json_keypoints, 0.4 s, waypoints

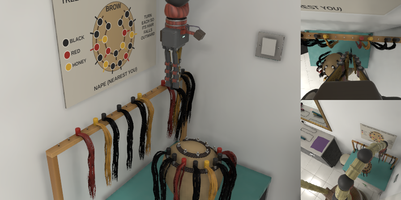R 693 -21 1100, 1 0 -100, 25 -97 0, 12. Base. Camera 15 746 1543, 64 -62 -45, -70 -72 0
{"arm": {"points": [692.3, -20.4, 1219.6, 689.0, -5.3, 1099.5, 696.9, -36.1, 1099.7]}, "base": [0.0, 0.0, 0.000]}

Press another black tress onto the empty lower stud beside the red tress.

{"arm": {"points": [583.5, -12.0, 1183.5, 576.5, -4.9, 1063.5, 589.4, -20.4, 1063.5]}}
